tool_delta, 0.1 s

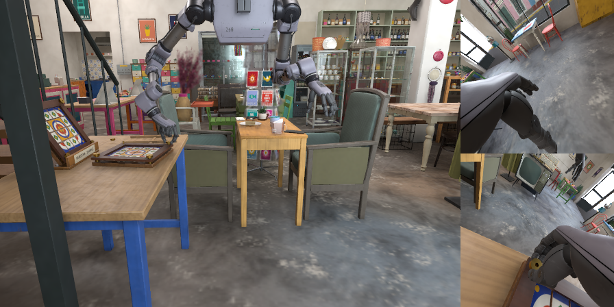R -303 326 1405, -1 100 1, 99 1 -17, 19, tips 14 28 124, 22 61 125, 5 63 125, -12 43 55, -28 40 51. L 387 179 1307, 0 100 0, -52 0 85, 96, tips 15 12 123, 26 -105 124, 5 -106 125, -16 -106 122, -40 -102 103. Base. Camera 1162, 0 27 96, 100 1 0

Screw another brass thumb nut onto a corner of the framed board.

R499503501499499559485t502514496i500495499m500494498r500500500l500501500 L499500500500500500500i500500500m500500500 B500500500
